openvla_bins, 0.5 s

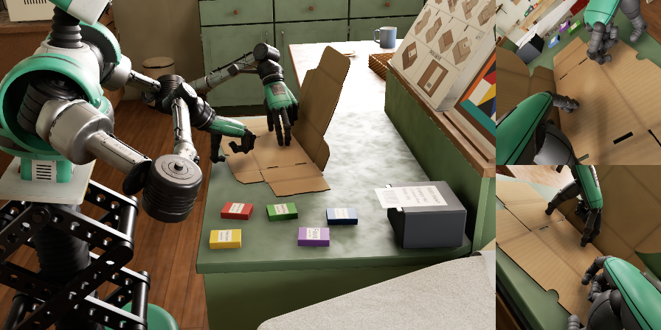R -32 -16 1382, 17 87 46, 91 -32 27, 30, tips 16 16 107, 16 78 108, 6 44 74, -10 40 66, -22 39 60. L 79 -84 1497, 8 91 40, -26 -37 89, 96, tips 15 10 123, 24 -106 124, 6 -106 125, -10 -40 66, -21 -39 60. Base. Camera 567, -5 -91 -42

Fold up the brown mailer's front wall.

133 137 128 128 124 126 80 128 128 128 128 128 128 128 128 128 128 128 128 128 128 128 128 128 128 128 128 128 230 128 128 128 128 128 128 128 128 128 128 128 128 128 128 128 128 128 128
